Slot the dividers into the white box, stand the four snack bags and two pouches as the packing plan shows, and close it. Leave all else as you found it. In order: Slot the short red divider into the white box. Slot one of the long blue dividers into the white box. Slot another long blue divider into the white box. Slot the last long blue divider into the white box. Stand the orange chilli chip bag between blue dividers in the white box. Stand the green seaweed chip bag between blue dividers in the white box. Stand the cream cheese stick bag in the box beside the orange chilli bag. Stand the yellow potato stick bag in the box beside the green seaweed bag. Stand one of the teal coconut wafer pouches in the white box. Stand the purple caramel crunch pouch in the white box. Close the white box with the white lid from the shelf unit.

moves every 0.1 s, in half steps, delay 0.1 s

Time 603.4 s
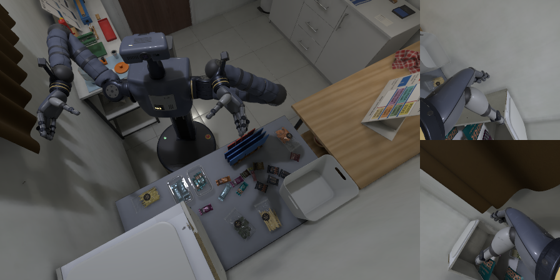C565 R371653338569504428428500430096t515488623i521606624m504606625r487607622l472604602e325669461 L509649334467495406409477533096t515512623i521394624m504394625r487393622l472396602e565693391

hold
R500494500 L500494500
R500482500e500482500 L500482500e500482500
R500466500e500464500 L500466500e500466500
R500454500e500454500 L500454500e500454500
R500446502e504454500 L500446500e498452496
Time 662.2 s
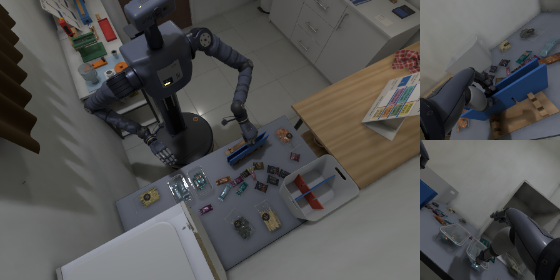C565 R438779349551562441548422460096t515488623i521606624m504606625r487607622l472604602e331748417 L546785375512598484445520581014t515468624i523439626m506439626r490460566l479461559e545749482

L500520500498500500500
L500512500
hold
hold
Lt500495500i500505500m500505500
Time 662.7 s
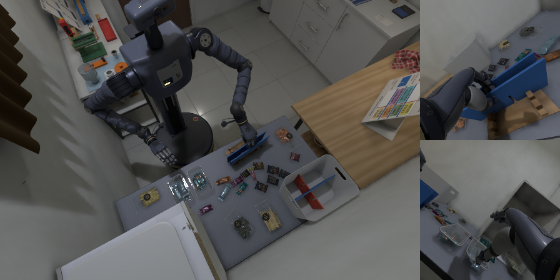C565 R438779348551562441548422460096t515488623i521606624m504606625r487607622l472604602e331748417 L545788375512598483445521581014t515468624i523439626m506439626r490460566l479461559e544750483

Lt500494500m500506500
Li500506500m500506500
Lt500495500i500506500m500506500
Lt500500499i500506500m500501500
Lt501494498i499503499m500503498r500500499
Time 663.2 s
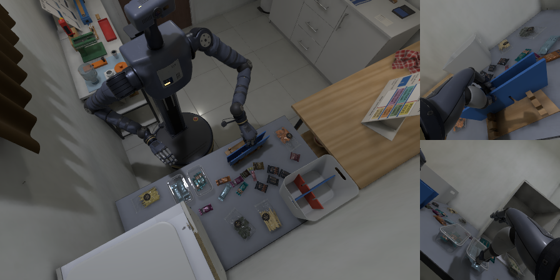C565 R438779349551562441548422460096t515488623i521606624m504606625r487607622l472604602e331748417 L545788375512598483445521581003t515463625i524445626m506445627r490460566l479461559e544749483

Lt502487495i498504497m499505496r500500497l500500498
Lt502481493i498506496m499507496l501500497
Lt502483494r500500497
Lr500500497l501499498
Lr500500497l500500498
Lr500500497l500500498
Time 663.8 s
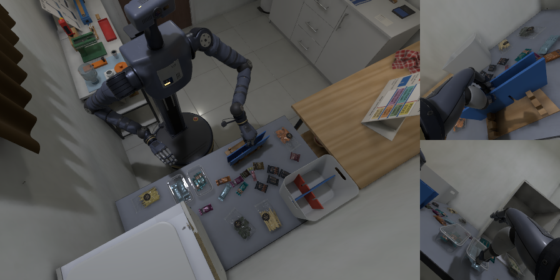C565 R438779348551562441548422460096t515488623i521606624m504606625r487607622l472604602e331748417 L545788375512598483445521581001t515461624i523445625m506445625r491460562l479460556e544750483

Lr500500497l500500498
L500498500502500500500
L502492498508500506500i499508497r500499498l500499498
L504484496516500512500
L504468496522500516500
L502452496522500516500r499499499l500499499
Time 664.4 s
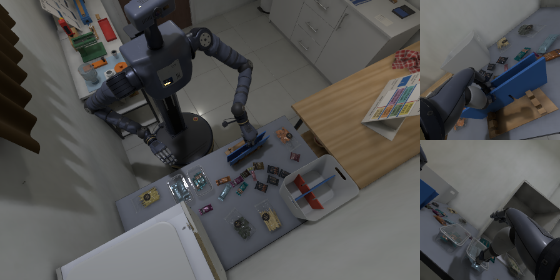C565 R438779349551562441548422460096t515488623i521606624m504606625r487607622l472604602e331748417 L546787375507599489444513582001t515461624i524445625m506445625r491460558l479459552e545748480

L500426498514500510500
L500404500506500504500
L500392500r500499499l500500499
L502390498
L502392498e523456468
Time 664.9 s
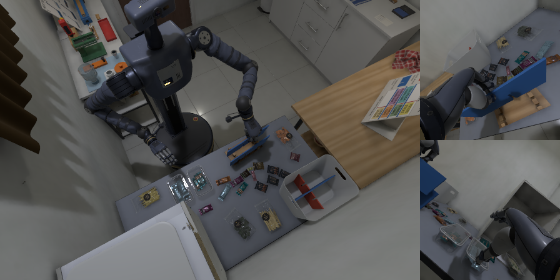C565 R438779349551562441548422460096t515488623i521606624m504606625r487607622l472604602e331748417 L546763375500600499444500583001t515462624i524446625m506445625r490458557l478458551e552738470

L508398498e521452468
L522412494502502500500
L538430487
L560454481500504500500
L577470474500506500500
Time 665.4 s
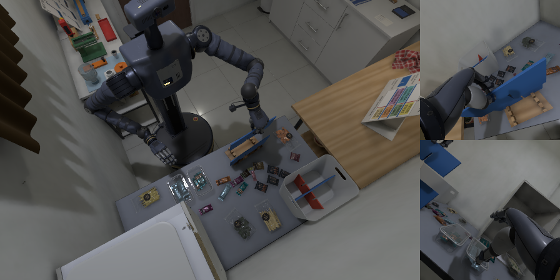C565 R438779349551562441548422460096t515488623i521606624m504606625r487607622l472604602e331748417 L550741374500600500445500583001t515462624i524446625m506445625r490458556l478459551e556729464

L593486470500508500500
L601494468498508500500
L603500468498508500500
L599500468498508498500
L574502476
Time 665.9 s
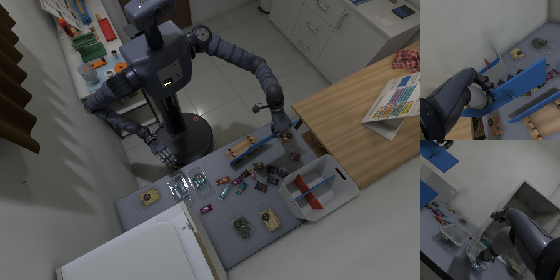C565 R439779349551562441548422460096t515488623i521606624m504606625r487607622l472604602e331748417 L577737365499600500451499587001t515462624i524446625m506445625r490458556l478459551e557722457

L544500485500502498500
L520500494
hold
hold
hold
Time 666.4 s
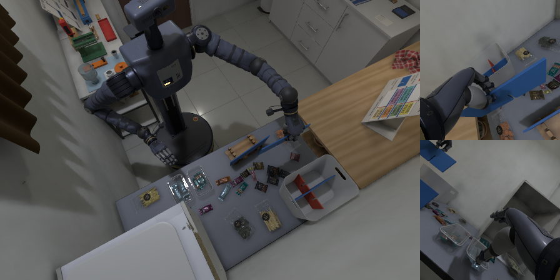C565 R438779348551562441548422460096t515488623i521606624m504606625r487607622l472604602e331748417 L586737362500600500453500588001t515462624i524446625m506445625r490458556l478459551e557720455

hold
B506500500
B516500500
B528500500
B539500500
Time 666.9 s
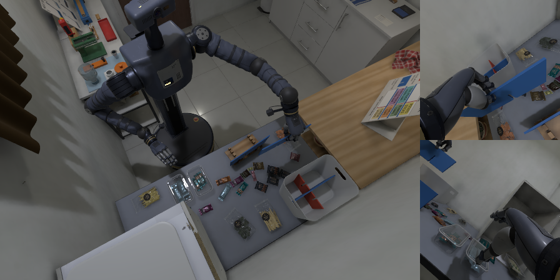C565 R440779347552561440547422460096t515488623i521606624m504606625r487607622l472604602e333748415 L587737361501600500453500588001t515462624i524446625m506445625r490458556l478459551e559720453

B548500499
B556500499
B562500499
B565500500
B566500500
